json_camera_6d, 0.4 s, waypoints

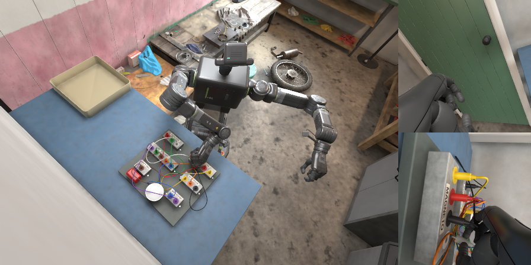R -50 139 1119, -88 27 40, -1 81 -58, 1, tips 17 35 107, 19 57 108, 7 45 64, -10 43 56, -22 41 52. L 489 209 1026, -37 74 56, 7 -58 81, 11, tips 17 -29 106, 17 -65 108, 6 -44 74, -10 -40 66, -21 -39 59. Base. Camera 1103, 13 -51 -85
{"right": {"position": [-0.050, 0.139, 1.119], "rotation": [0.481, 0.510, 0.713, -0.006, 0.815, -0.580], "gripper": 0.001, "thumb": [0.017, 0.035, 0.107], "index": [0.019, 0.057, 0.108], "middle": [0.007, 0.045, 0.064], "ring": [-0.010, 0.043, 0.056], "little": [-0.022, 0.041, 0.052]}, "left": {"position": [0.489, 0.209, 1.026], "rotation": [-0.924, -0.343, -0.167, 0.069, -0.582, 0.810], "gripper": 0.011, "thumb": [0.017, -0.029, 0.106], "index": [0.017, -0.065, 0.108], "middle": [0.006, -0.044, 0.074], "ring": [-0.010, -0.040, 0.066], "little": [-0.021, -0.039, 0.059]}, "base": [0.000, 0.000, 0.000]}

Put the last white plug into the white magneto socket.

{"right": {"position": [-0.043, 0.126, 1.122], "rotation": [0.481, 0.510, 0.713, -0.005, 0.815, -0.580], "gripper": 0.000, "thumb": [0.018, 0.040, 0.105], "index": [0.020, 0.052, 0.105], "middle": [0.007, 0.045, 0.064], "ring": [-0.010, 0.043, 0.056], "little": [-0.022, 0.041, 0.052]}, "left": {"position": [0.489, 0.209, 1.026], "rotation": [-0.925, -0.342, -0.167, 0.069, -0.582, 0.810], "gripper": 0.011, "thumb": [0.016, -0.029, 0.106], "index": [0.017, -0.065, 0.108], "middle": [0.006, -0.044, 0.074], "ring": [-0.010, -0.040, 0.066], "little": [-0.022, -0.039, 0.060]}, "base": [0.000, 0.000, 0.000]}
